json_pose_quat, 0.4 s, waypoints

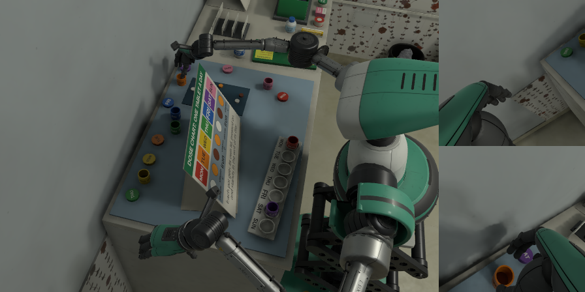R 756 -383 81, 25 16 -95, 53 -85 -1, 50, tips 15 14 125, 23 79 126, 6 79 125, -10 40 66, -21 38 59. L 532 380 212, 0 0 -100, -100 0 0, 96, tips 15 12 123, 21 -106 124, 4 -106 125, -13 -107 122, -28 -104 102. Base. Camera 335 755 1172, 13 -59 -79, -97 -25 2
{"right": {"position": [0.756, -0.383, 0.081], "rotation": [0.044, -0.951, -0.270, -0.146], "gripper": 0.050, "thumb": [0.015, 0.014, 0.125], "index": [0.023, 0.079, 0.126], "middle": [0.006, 0.079, 0.125], "ring": [-0.010, 0.040, 0.066], "little": [-0.021, 0.038, 0.059]}, "left": {"position": [0.532, 0.380, 0.212], "rotation": [0.001, 0.707, -0.707, -0.001], "gripper": 0.096, "thumb": [0.015, 0.012, 0.123], "index": [0.021, -0.106, 0.124], "middle": [0.004, -0.106, 0.125], "ring": [-0.013, -0.107, 0.122], "little": [-0.028, -0.104, 0.102]}, "base": [0.000, 0.000, 0.000]}

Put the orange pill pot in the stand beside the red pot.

{"right": {"position": [0.755, -0.382, 0.046], "rotation": [0.045, -0.950, -0.269, -0.151], "thumb": [0.015, 0.016, 0.125], "index": [0.023, 0.078, 0.126], "middle": [0.006, 0.078, 0.125], "ring": [-0.010, 0.040, 0.065], "little": [-0.021, 0.039, 0.059]}}
